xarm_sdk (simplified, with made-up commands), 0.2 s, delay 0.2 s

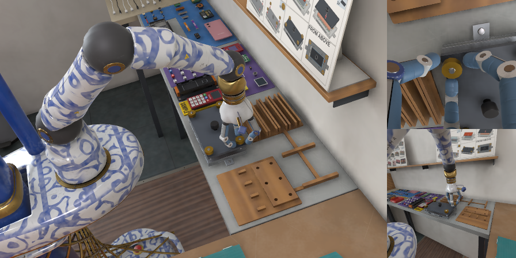R 494 -113 904, 1 -1 -100, -69 73 -1, 33, tips 0 -24 147, 21 13 146, -21 12 146. Base. Camera 189 -841 1695, 18 72 -68, 91 -38 -17
arm.set_servo_cartesian([494.1, -113.2, 903.9, -179.3, -0.2, -136.5])
arm.set_gripper_position(199)
arm.move_thumb(0.0, -24.5, 146.7)
arm.move_index(21.3, 12.6, 146.4)
arm.move_middle(-21.3, 12.4, 146.5)
base.move(0.0, 0.0, 0.0)

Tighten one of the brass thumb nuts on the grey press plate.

arm.set_servo_cartesian([493.1, -113.6, 904.0, -179.3, -0.1, -163.1])
arm.set_gripper_position(133)
arm.move_thumb(0.0, -17.9, 146.7)
arm.move_index(17.3, 9.6, 146.4)
arm.move_middle(-17.3, 10.4, 146.5)
